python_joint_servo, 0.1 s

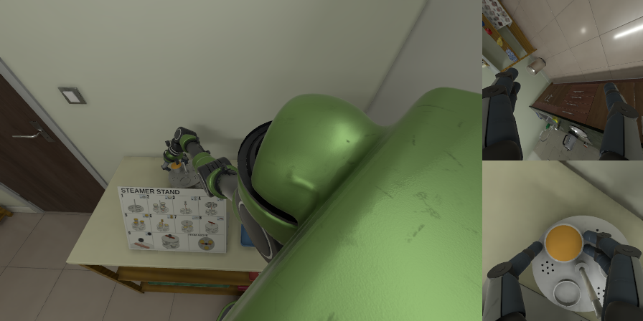R joints 30 42 38 43 -73 69, 702 -489 108, 26 -14 -96, -43 -90 1, 62, tips 0 -40 145, 12 40 147, -12 39 147. L joints 35 20 96 -25 -110 -44, 531 583 229, 50 31 -81, -87 19 -46, 126, tips 0 75 145, 12 -74 147, -12 -74 147. Torso joints 769. Base. Head -60 49. Camera 74 -68 932, 33 -57 -75, -87 -50 0
right.servo_j([0.517, 0.738, 0.662, 0.750, -1.266, 1.197])
right.gripper.move(0.062)
right.move_thumb(0.000, -0.040, 0.145)
right.move_index(0.012, 0.040, 0.147)
right.move_middle(-0.012, 0.039, 0.147)
left.servo_j([0.614, 0.343, 1.675, -0.431, -1.920, -0.764])
left.gripper.move(0.126)
left.move_thumb(0.000, 0.075, 0.145)
left.move_index(0.012, -0.074, 0.147)
left.move_middle(-0.012, -0.074, 0.147)
torso.move(0.769)
base.move(0.000, 0.000, 0.000)
head.move(-1.047, 0.854)

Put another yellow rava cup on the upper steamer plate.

right.servo_j([0.517, 0.714, 0.744, 0.738, -1.308, 1.238])
right.gripper.move(0.063)
right.move_middle(-0.012, 0.038, 0.147)
